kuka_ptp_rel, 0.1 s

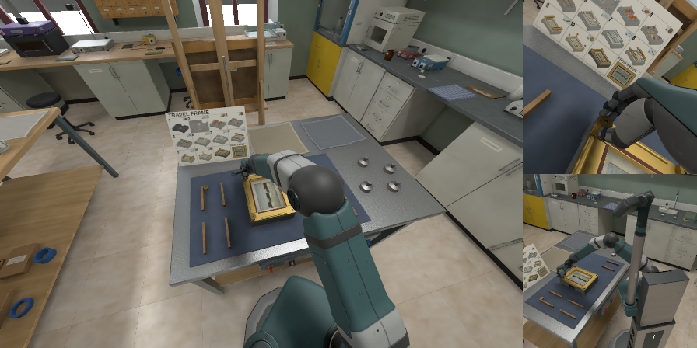R joints -59 49 84 9 16, 391 604 92, -12 11 -99, 68 73 0, 15, tips 11 29 123, 25 58 125, 6 62 125. Torso joints 690. Base. Head 36 51. Camera 1 218 776, 51 37 -78, 59 -81 0

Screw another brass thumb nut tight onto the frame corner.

GRIP(3.1)
SET_thumb({thumb_x -3.0, thumb_y -7.2, thumb_z 1.1})
SET_index({index_x 1.0, index_y 4.0, index_z 1.0})
SET_middle({middle_x -0.2, middle_y 4.0, middle_z 1.0})
